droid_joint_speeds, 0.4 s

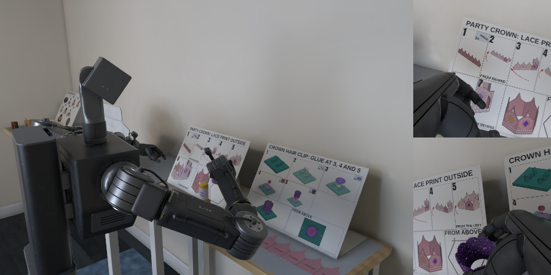R joints 58 31 -63 116 39 -53 99, 510 68 177, -1 82 -57, 100 1 0, 45, tips 13 11 105, 18 69 105, 3 68 105, -11 65 102, -23 64 92. L joints 78 113 -93 127 83 -14 68, 424 392 169, 44 -67 -59, -84 -55 0, 21, tips 12 -16 105, 13 -62 106, 5 -36 62, -8 -34 55, -18 -33 50. Torso joints 653. Base. Camera -196 -997 662, 51 82 -26, 85 -53 -2

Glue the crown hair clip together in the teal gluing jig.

[0.08, -0.62, -0.18, -0.11, -0.43, -0.39, 0.37, 0.46, 0.000, 0.000, 0.000, 0.000, 0.000, 0.000, 0.000, 0.000, 0.000, 0.000, 0.000, 0.000, 0.000, 0.000, 0.000, 0.00, 0.00, 0.00, 0.00, 0.00, 0.00, 0.01, 0.75, 0.000, 0.000, 0.000, 0.000, 0.000, 0.000, 0.000, 0.000, 0.000, 0.000, 0.000, 0.000, 0.000, 0.000, 0.000, -0.001, 0.000, 0.000, 0.000]
